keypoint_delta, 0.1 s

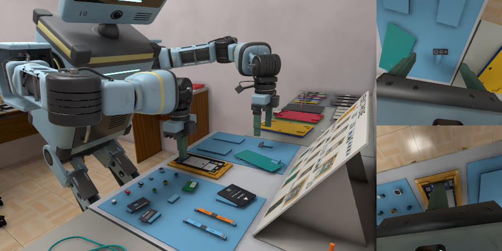R -32 323 707, 3 100 0, 58 -1 81, 0. L 243 275 793, 0 100 0, 58 0 82, 100. Base. Camera 1098, -2 31 95, 100 5 0

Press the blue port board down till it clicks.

R498520499494500497499500504 L501501499
